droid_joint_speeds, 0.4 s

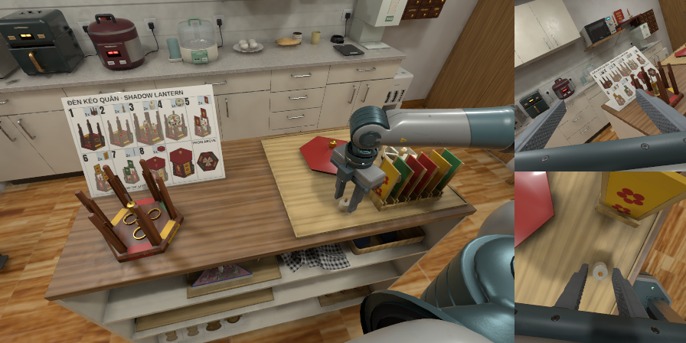R joints 84 85 -96 134 -102 86 141, 381 -457 47, 0 -10 -100, -100 1 0, 44. L joints -3 40 54 118 -69 78 -53, 464 474 293, 75 -66 -7, -64 -70 -32, 128. Torso joints 724. Base. Head -28 45. Camera 125 -38 582, 63 -33 -70, -46 -89 0

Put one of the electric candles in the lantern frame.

[-0.02, 0.00, -0.01, -0.01, -0.02, -0.02, 0.00, 0.66, 0.00, 0.00, 0.00, 0.00, 0.00, 0.00, 0.00, 0.00, 0.000, 0.000, 0.000, 0.000, 0.00, 0.00]
